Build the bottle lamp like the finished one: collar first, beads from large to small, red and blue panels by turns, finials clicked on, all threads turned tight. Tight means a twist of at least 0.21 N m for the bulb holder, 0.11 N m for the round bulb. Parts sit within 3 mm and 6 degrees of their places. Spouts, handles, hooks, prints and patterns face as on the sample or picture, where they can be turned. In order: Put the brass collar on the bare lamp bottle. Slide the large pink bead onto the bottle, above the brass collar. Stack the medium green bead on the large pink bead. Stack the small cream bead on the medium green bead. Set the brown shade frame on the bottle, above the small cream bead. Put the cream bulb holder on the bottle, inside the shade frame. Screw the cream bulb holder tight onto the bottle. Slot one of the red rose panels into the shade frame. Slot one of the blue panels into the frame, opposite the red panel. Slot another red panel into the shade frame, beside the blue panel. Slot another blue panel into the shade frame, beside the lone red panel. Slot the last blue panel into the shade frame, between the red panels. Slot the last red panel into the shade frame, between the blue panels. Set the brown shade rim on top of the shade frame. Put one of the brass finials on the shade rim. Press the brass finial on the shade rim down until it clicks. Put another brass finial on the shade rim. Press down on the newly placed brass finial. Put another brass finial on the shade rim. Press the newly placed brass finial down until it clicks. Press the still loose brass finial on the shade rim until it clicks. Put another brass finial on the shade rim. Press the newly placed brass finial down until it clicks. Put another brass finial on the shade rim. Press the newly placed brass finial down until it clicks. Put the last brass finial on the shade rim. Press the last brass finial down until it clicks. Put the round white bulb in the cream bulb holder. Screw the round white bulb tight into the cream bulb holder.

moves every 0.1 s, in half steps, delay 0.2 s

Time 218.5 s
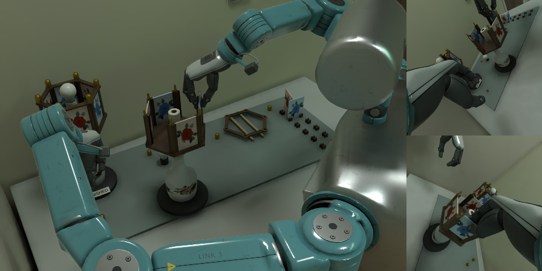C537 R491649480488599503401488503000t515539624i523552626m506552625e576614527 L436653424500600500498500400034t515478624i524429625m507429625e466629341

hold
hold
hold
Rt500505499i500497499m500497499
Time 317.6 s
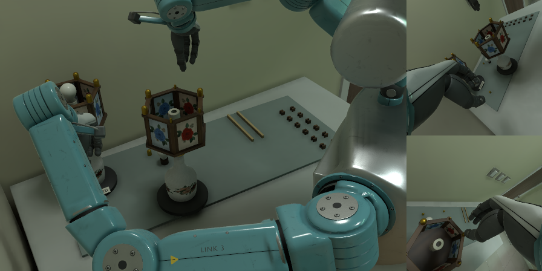C537 R482623487496600501523500597024t515528625i524566625m507566626e548578481 L436642424500600500498500400034t515478624i524429625m507429625e468632351

R461500484502462501500e491516505
R461500484502464501500e488520506
R461502484500464500500e488522506
R460504483499464502500e488522506
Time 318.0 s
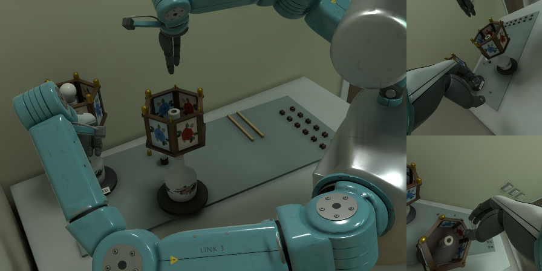C537 R473622483495600500496499600024t515528625i524566625m507566626e546582481 L436642424500600500498500400034t515478624i524429625m507429625e468632351

R461504481499462502500e488522506
R463506483500462500500e488524506
R463508485500464500500e486526504
R461510484499464502500
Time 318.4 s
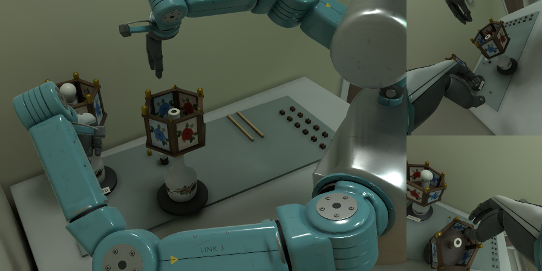C537 R466623480496600499472500596024t515528625i524566625m507566626e543587482 L436642424500600500498500400034t515478624i524429625m507429625e468632351

R464514484499464502500
R466518485500464500500
R469522488500464500500e493528512
R476526491500468500500
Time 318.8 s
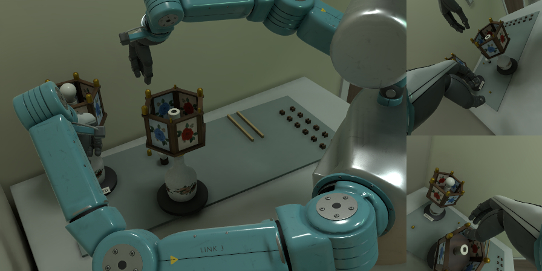C537 R458627476496600497445500584024t515528625i524566625m507566626e541591483 L436642424500600500498500400034t515478624i524429625m507429625e468632351

R485528496499474502500
R493526497499484502500
R498522499500492500500
R498512499
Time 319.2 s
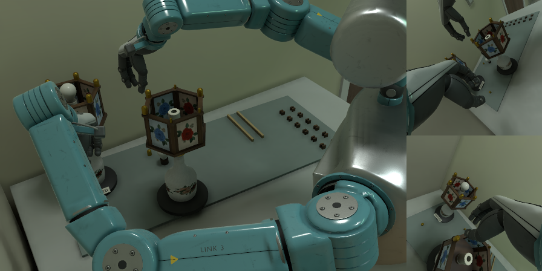C537 R455632475496600496433500574024t515528625i524566625m507566626e541596486 L436642424500600500498500400034t515478624i524429625m507429625e468632351

hold
R500502500
hold
hold
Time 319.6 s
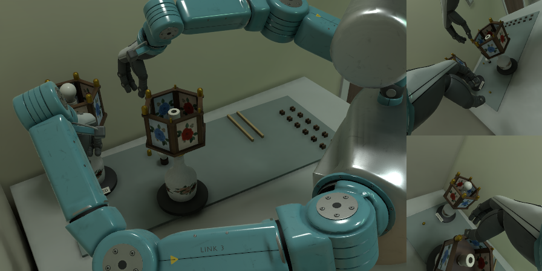C537 R455633475497600497432500573024t515528625i524566625m507566626e540597487 L436642424500600500498500400034t515478624i524429625m507429625e468632351

hold
R500506500
R500514500
R500524500
R500530500
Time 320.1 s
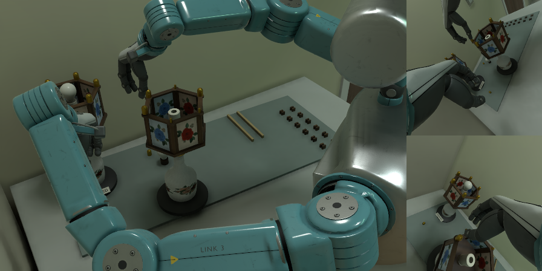C537 R455635475497600497432500573024t515528625i524566625m507566626e540598487 L436642424500600500498500400034t515478624i524429625m507429625e468632351

R502528501
R502524501
R501526498500498500500
R500534500
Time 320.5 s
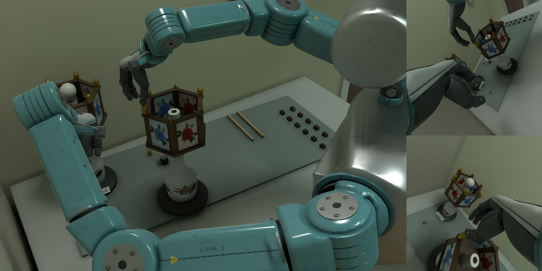C537 R455639475496600496432500573021t516530624i524566625m507566626e540600489 L437642423500600500498500400034t515478624i524429625m507429625e468632351

R500536500t499496501
R500540500t498494502
R499540502t498492502
R497538503t497490503
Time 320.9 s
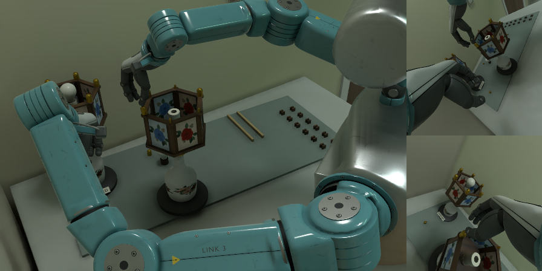C537 R455640475495600496432500573018t517534623i524566625m507566626e541601490 L437642423500600500498500400034t515478624i524429625m507429625e468632351

R497530503t497488503
R497518503t497487503
R496496502t497486503
R496474502t497486503
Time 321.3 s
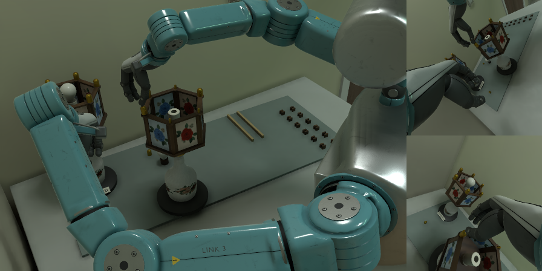C537 R455639475496600496432501573021t516530624i524566625m507566626e541600490 L437642423500600500498500400034t515478624i524429625m507429625e468632351

R497468500
R501468498t500502500
R503482500t501507499e504484495
Rt501507499
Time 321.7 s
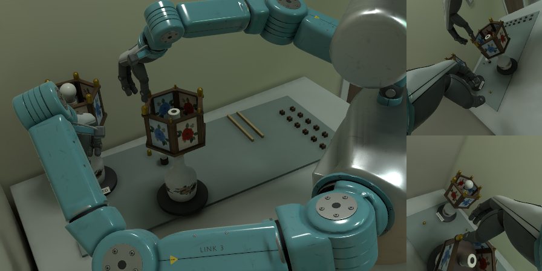C537 R455633475496600496432500573030t514521626i524566625m507566626e540598488 L436642424500600500498500400034t515478624i524429625m507429625e468632351

R499500502t501505499
hold
hold
hold
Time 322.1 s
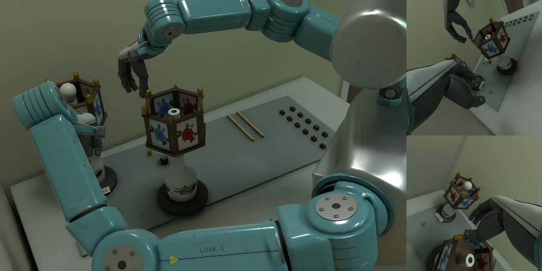C537 R455633475496600497432500573024t515527625i524566625m507566626e541597487 L436642424500600500498500400034t515478624i524429625m507429625e468632351

hold
R504504495
R510510488503500497500
R516518480504500495500
R520526475505500494500
R515534481
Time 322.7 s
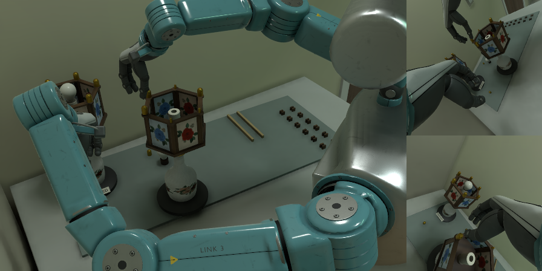C537 R456634474498600498432500573024t515527625i524566625m507566626e541597488 L436642424500600500498500400034t515478624i524429625m507429625e468632351

R506538492
R501534498501500498500
R500524500
R500512500
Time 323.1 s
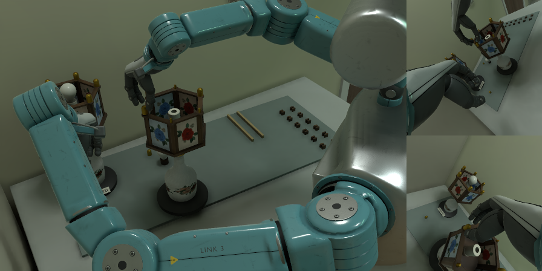C537 R459641471500600500432500573024t515527625i524566625m507566626e540600489 L436642424500600500498500400034t515478624i524429625m507429625e468632351

R500506500
hold
R500500500
hold
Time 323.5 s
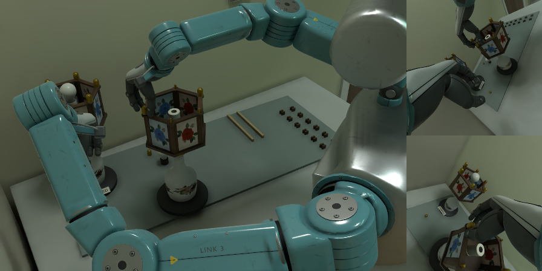C537 R459644471500600500431500573024t515527625i524566625m507566626e540601489 L436642424500600500498500400034t515478624i524429625m507429625e468632351

Rt500505500i500495500m500494500
hold
Rt500505500i500495500m500494500
Rt500505500i500495500m500494500
Rt500505500i500495500m500494500
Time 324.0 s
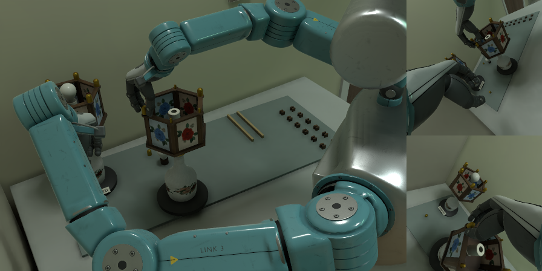C537 R459644471500600500431500573013t515532625i524561625m507560626e540601489 L436642424500600500498500400034t515478624i524429625m507429625e468632351

Rt500505500i500495500m500494500
Rt500501499i500498500m500498499
Rt500505498i499498499m499497498
Rt501510497i499496498m499495497
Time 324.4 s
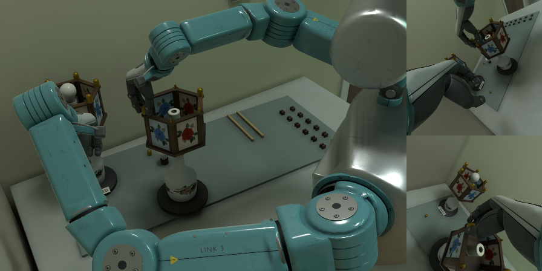C537 R459644471500600500432500573008t515534625i525558626m507556627e540601489 L436642424500600500498500400034t515478624i524429625m507429625e468632351

Rt501512496i499495498m499494497
Rt501509497i499496499m500495498
Rt500507498m500496498
hold
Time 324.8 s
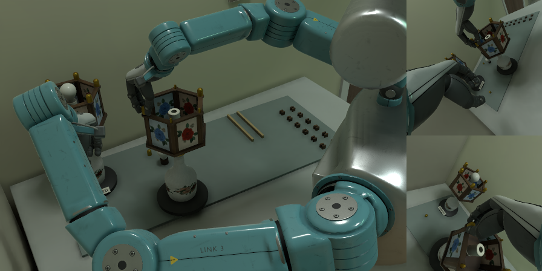C537 R459644471500600500431500573005t516537624i524558625m506556625e540601489 L436642424500600500498500400034t515478624i524429625m507429625e468632351

Rt499506498
hold
hold
R500496500
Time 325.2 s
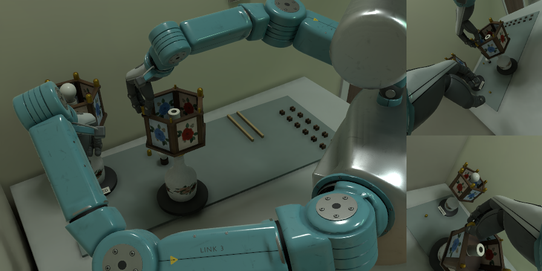C537 R459644471500600500431500573005t516536624i524558626m506556625e540601489 L436642424500600500498500400034t515478624i524429625m507429625e468632351

R500490500
hold
hold
hold
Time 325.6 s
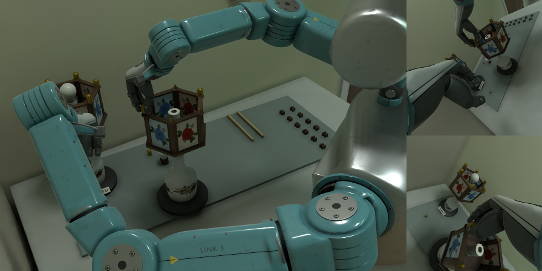C537 R459643471500600500432500573005t516536624i524558626m506556625e540600488 L436642424500600500498500400034t515478624i524429625m507429625e468632351

R500492500
R500482500
R500476500
R500480500
R500486500
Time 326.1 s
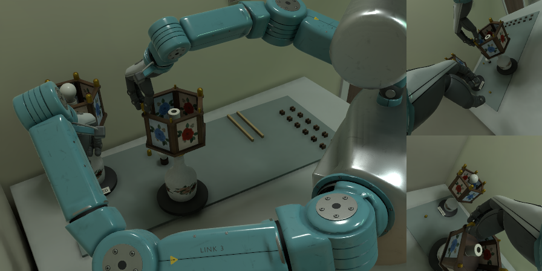C537 R459640471500600500431500573005t516536624i524558626m506556625e540599488 L436642424500600500498500400034t515478624i524429625m507429625e468632351

hold
hold
hold
Rt498506498i499496498m500497499
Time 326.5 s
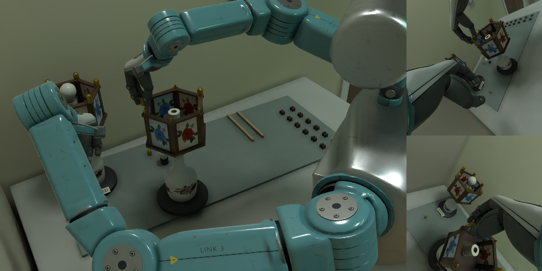C537 R459638471500600500432500573005t516536624i524558626m506556625e540598487 L436642424500600500498500400034t515478624i524429625m507429625e468632351

hold
hold
R500504500502500501500
R500508497504500501500
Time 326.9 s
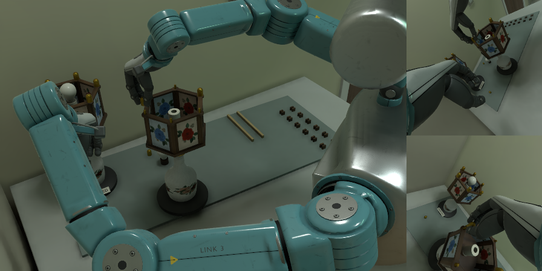C537 R459638471500600500432500573006t514536624i524557625m506556626e540598487 L436642424500600500498500400034t515478624i524429625m507429625e468632351

R500512497506500502500
R500516497504500501500
R500518500503500500500
R500516500e497500497
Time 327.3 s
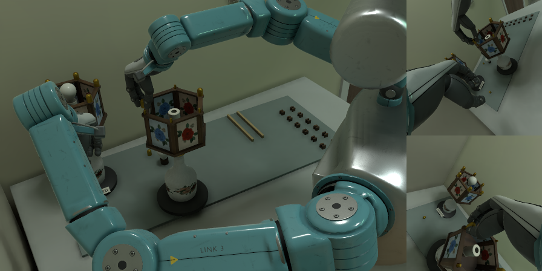C537 R459640470499600503432497573006t514536624i524557625m506556626e540599487 L436642424500600500498500400034t515478624i524429625m507429625e468632351

R500514500
R500514500
R500512500
hold
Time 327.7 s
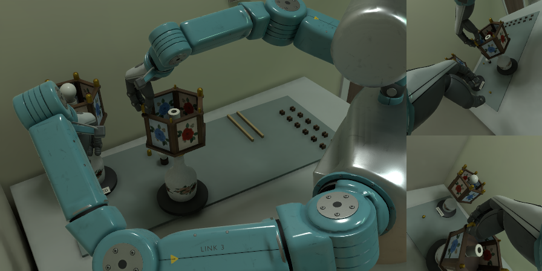C537 R459643470499600504431497573006t514536624i524557625m506556626e540600488 L436642424500600500498500400034t515478624i524429625m507429625e468632351

Rt501506498m500496498
hold
hold
Rt500503499i500498499m500498499
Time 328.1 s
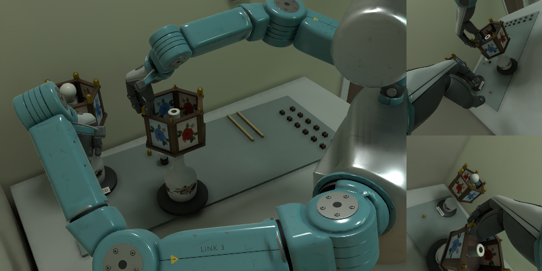C537 R459644470499600504431497573006t515536624i524557625m506556626e540600488 L436642424500600500498500400034t515478624i524429625m507429625e468632351

Rt499500500i500499500m500500501
Rt500499500i500501500m500501500
Rt500499500i500502500m500502500
Rt500498500i500503500m500503500
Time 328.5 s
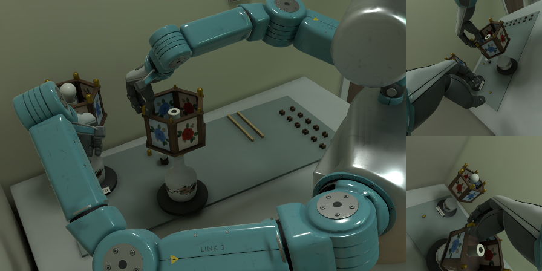C537 R459644470499600504431497573008t514534624i524558625m506557626e540600488 L436642424500600500498500400034t515478624i524429625m507429625e468632351

Rt500497500i500503500m500503500
Rt500493500i500506500m500509499
Rt500495500m500507499
Rt501497500i500504500
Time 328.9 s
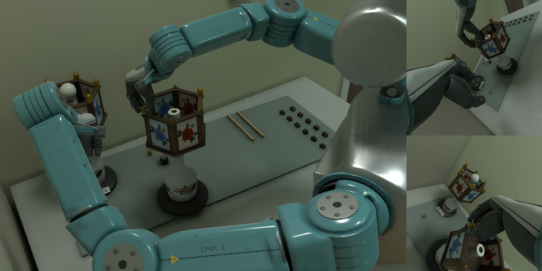C537 R459644470499600504431497573016t514531624i524562625m506562626e540600488 L436642424500600500498500400034t515478624i524429625m507429625e468632351

hold
R500494500
R500484500
R495474506499500502500
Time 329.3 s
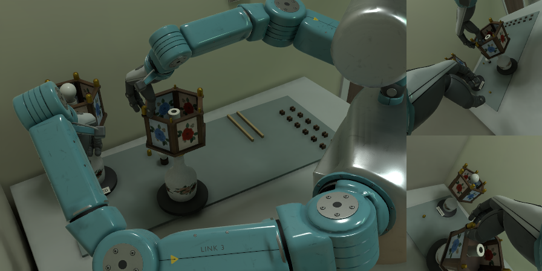C537 R459644470499600504431497573023t515528624i524566625m506566625e540600488 L436642424500600500498500400034t515478624i524429625m507429625e468632351

R486468520492500504500
R481476526488500506500
R483496525491502505500
R487516516495500503500
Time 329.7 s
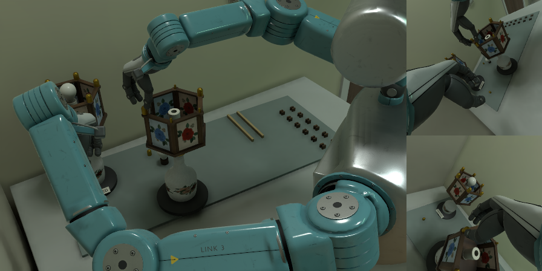C537 R456638474497600498432499573023t515528624i524566625m506567625e541599488 L436642424500600500498500400034t515478624i524429625m507429625e468632351

R495524506
R499530502
R499538502
R497538500t500499501
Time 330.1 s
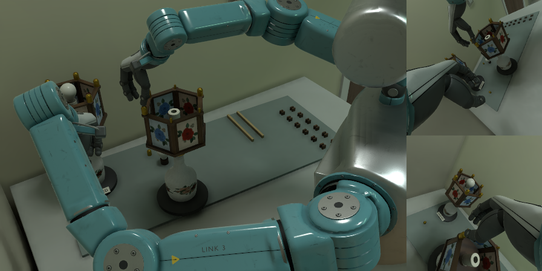C537 R455639475495600496431499573023t515528624i524566625m506567625e541600490 L437642423500600500498500400034t515478624i524429625m507429625e468632351

R497538500
Rt500497502
hold
Rt500496502
Rt500495502
hold
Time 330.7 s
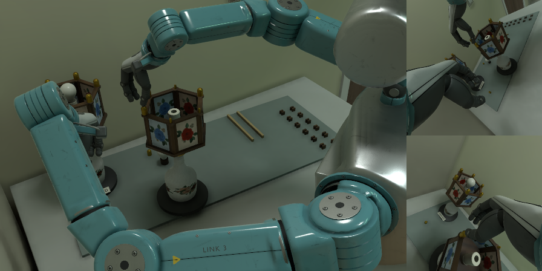C537 R455639475495600495431500573021t515530624i524566625m506567625e541601490 L437642423500600500498500400034t515478624i524429625m507429625e468632351

R496536502t500494502
R496530502
R496518502t501494502
R496496502t501494502
R496476502503500500500
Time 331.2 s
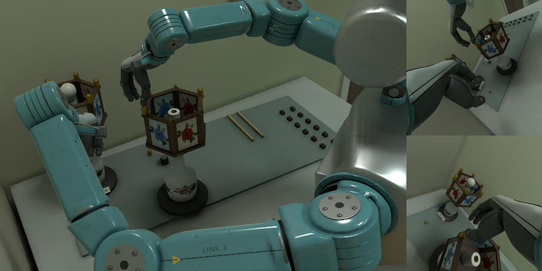C537 R455639475496600495431500573023t515528624i524566625m506567625e541600490 L437642423500600500498500400034t515478624i524429625m507429625e468632351

R498466499t500497501e500478487
R501470498t500502499e503478490
R500484500t500504498
hold
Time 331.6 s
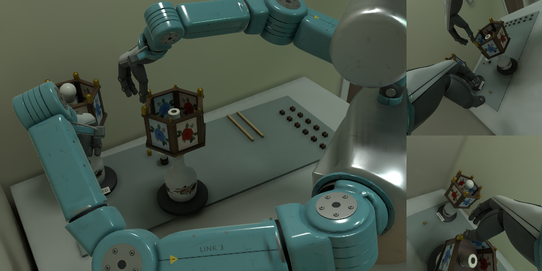C537 R455634475496600496432500573028t515523626i524566625m506567625e541597488 L436642423500600500498500400034t515478624i524429625m507429625e468632351

hold
hold
hold
R500500500
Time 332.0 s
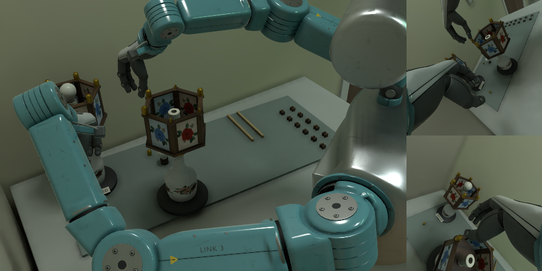C537 R455633475496600497432500573024t516527624i524566625m506567625e541597487 L436642424500600500498500400034t515478624i524429625m507429625e468632351

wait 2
L500502500
R500500500 L500506500
Re498506499 L500512500e498516506
R500498500e497510500 L500516500e498524509
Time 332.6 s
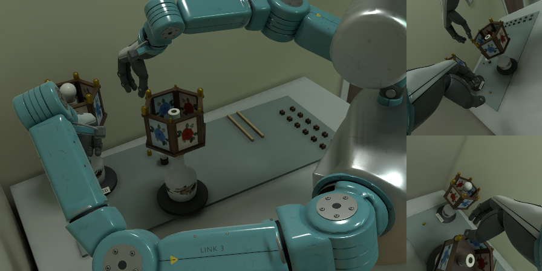C537 R455633475496600497432500573024t516527624i524566625m506567625e541597487 L436643424500600500498500400034t515478624i524429625m507429625e468633351

Re497512500 L499522502498500499500e495528509
Re497510500 L497524500e493530505
Re496514499 L500528500e492536504
Re496516499 L500530500e493540502
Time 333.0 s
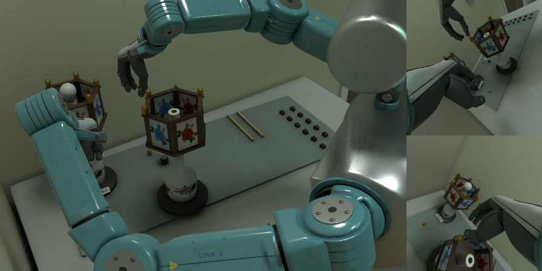C537 R455633475496600496432500573024t516527624i524566625m506567625e540599487 L436647424500600500498500400034t515478624i524429625m507429625e467638353

Re496518499 L500534500e493544502
R501498498e496518499 L498540499e490548502
Re494522498 L498542499e490550502
Re494522498 L499544502e490552502
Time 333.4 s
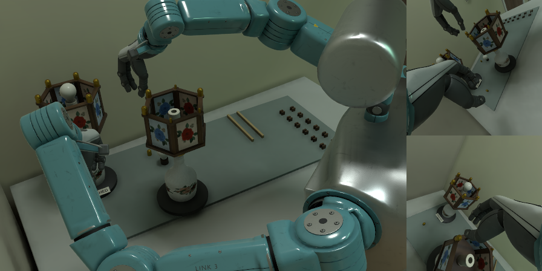C537 R455633475496600496431500573024t516527624i524566625m506567625e539603487 L436654424500600500498500400034t515478624i524429625m507429625e466648353

Re493522497 L500542503e489552501
Re493524497 L500544500e489554501
Re494524495 L500546500e489554501
Re492522494 L500546500e489554501
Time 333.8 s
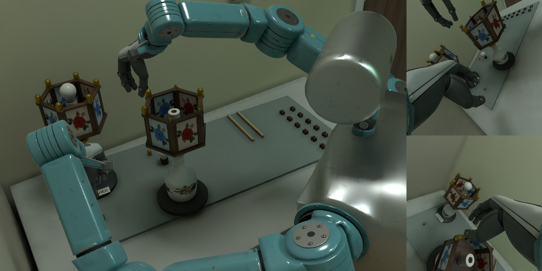C537 R455633475496600497432500573024t516527624i524566625m506567625e538608487 L436664424500600500498500400034t515478624i524429625m507429625e463659354

Re492524494 L500546500e489554501
Re491524492 L500544500e489552501
Re492522491 L500544500e487550500
Re492524491 L500540500e486550501
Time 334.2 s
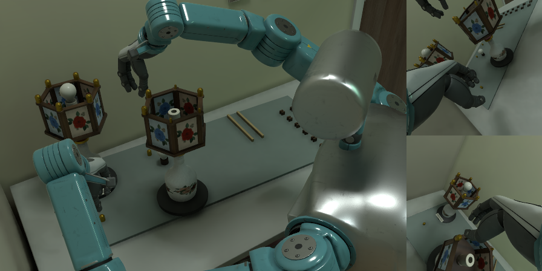C537 R455633475496600496431500573024t516527624i524566625m506567625e536613486 L436674424500600500498500400034t515478624i524429625m507429625e461670354

Re492524488 L500536500e485548503
R500502500e490526487 L501534498e485546503
Re492522488 L501530498e487542503
Re493518489 L500526500e490534502
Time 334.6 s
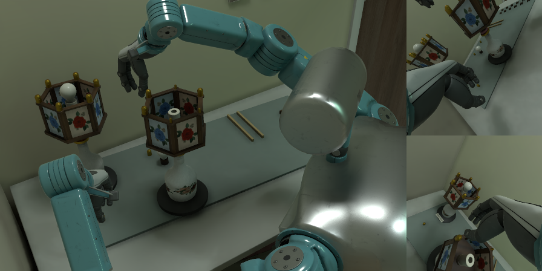C537 R455633475496600496431500573024t516527624i524566625m506567625e535618483 L436683424500600500498500400034t515478624i524429625m507429625e458681354

R500500500e495514491 L502522501e494528501
Re495512491 L501520498e494524501
R499504502 L500516500e496518499
R499504502 L500510500e497512500
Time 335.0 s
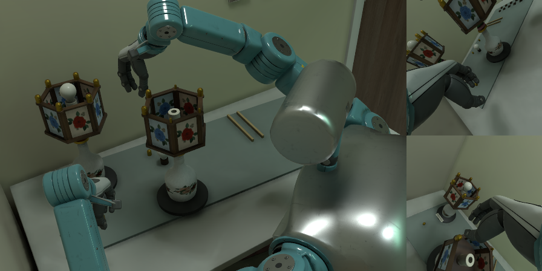C537 R455633475496600496431500573024t516527624i524566625m506567625e533621481 L436686424500600500498500400034t515478624i524429625m507429625e456687354

hold
hold
hold
L500502500
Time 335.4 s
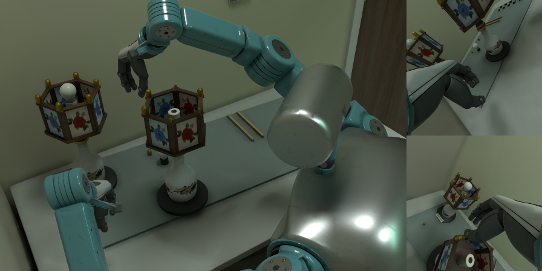C537 R455633475496600497431500573024t516527624i524566625m506567625e533622481 L436687424500600500498500400034t515478624i524429625m507429625e456688354

hold
hold
R500490500 L499492502t500499500
R502478504 L497482507t500494499i499503499m500502499e494480501
R514462514500496500500e513480484 L489482527t500498500i500502500m500502500e491470511
